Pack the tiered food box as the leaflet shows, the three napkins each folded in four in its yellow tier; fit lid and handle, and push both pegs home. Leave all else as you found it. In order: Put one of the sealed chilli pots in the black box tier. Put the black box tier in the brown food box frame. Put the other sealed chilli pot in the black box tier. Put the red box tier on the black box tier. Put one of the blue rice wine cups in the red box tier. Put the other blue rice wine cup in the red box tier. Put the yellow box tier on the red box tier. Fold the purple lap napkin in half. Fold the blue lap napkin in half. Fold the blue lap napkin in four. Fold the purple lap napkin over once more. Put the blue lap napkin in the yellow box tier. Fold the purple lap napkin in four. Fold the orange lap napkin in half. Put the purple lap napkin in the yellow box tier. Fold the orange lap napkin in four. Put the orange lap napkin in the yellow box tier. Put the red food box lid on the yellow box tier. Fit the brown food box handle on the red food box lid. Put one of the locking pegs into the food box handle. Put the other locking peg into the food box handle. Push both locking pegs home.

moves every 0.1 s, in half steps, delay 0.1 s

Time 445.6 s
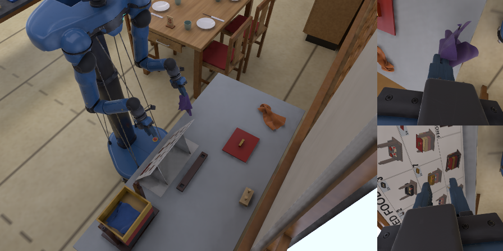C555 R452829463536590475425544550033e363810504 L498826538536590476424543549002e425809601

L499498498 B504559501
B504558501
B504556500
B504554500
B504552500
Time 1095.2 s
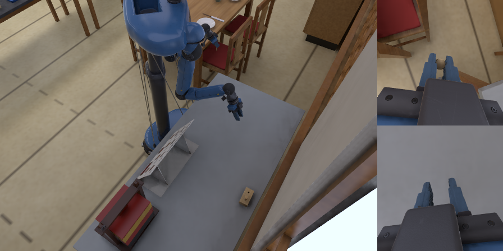C555 R586853504538588471440500420031e494832546 L560852692547585526548500412016e469831638

R512498410498512500497
R512498412498512500500
R510498412498512500500
R510498412498512500500
R512498412498512500500
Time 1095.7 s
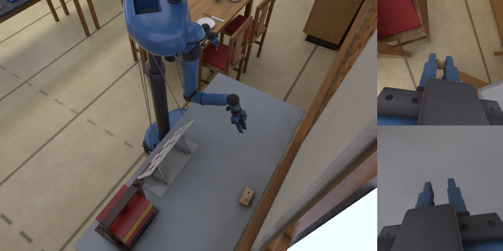C555 R588853480535588467431500428028e508833541 L560852692547585526548500412016e469831638

R510498412498512500500
R505500415500512500500
R502502418500512500500
R501502424498510500500
R498504430498510500500
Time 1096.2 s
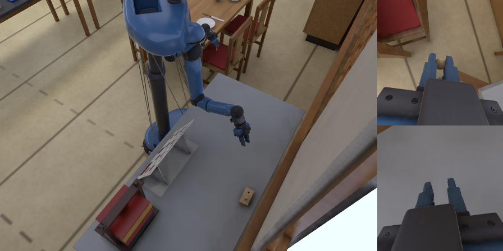C555 R589853459531588463424500435028e517832532 L560852692547585526548500412016e469831638

R495504433498510500500
R494504435498508500500
R494506435500508500500
R492506435500508500500
R494504435498508500500
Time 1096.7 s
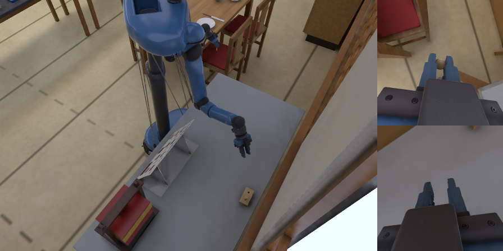C555 R588855440528587461419500441028e523830523 L560852692547585526548500412016e469831638

R494504435498510500500
R492506435500510500500
R494506435500508500500
R494504435498508500500
R492504435498508500500
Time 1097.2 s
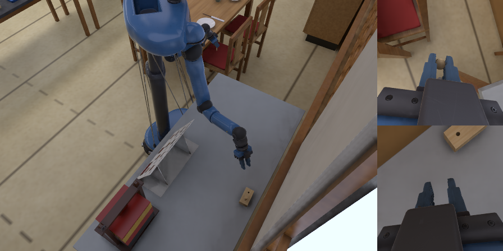C555 R586857422525587458415500448028e527825512 L560852692547585526548500412016e469831638

R492504435500508500500
R494504435500510498500
R494506435498510498500
R494506435498508500500
R492504435500508500500
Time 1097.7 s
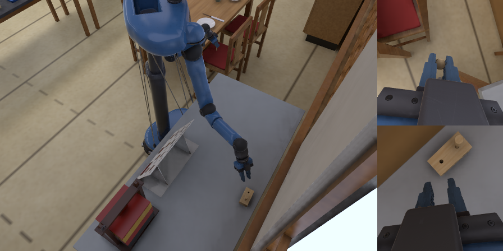C555 R584859403522587456410500456028e531819499 L560852692547585526548500412016e469831638

R494504437500508500500
R493504441498508500500
R495504450498508500500
R495502460500506500500
R497500469500504500500
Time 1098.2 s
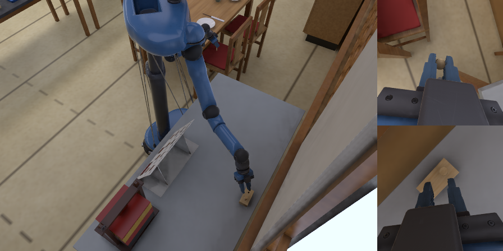C555 R582860387519587454407500462028e535809487 L560852692547585526548500412016e469831638

R498500483
hold
hold
hold
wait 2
R500502498
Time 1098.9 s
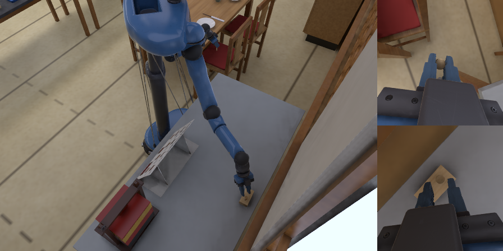C555 R581860384518587454407500463028e535805483 L560852692547585526548500412016e469831638

R502506498
R503508497
R503508495
R501508496
R501510496
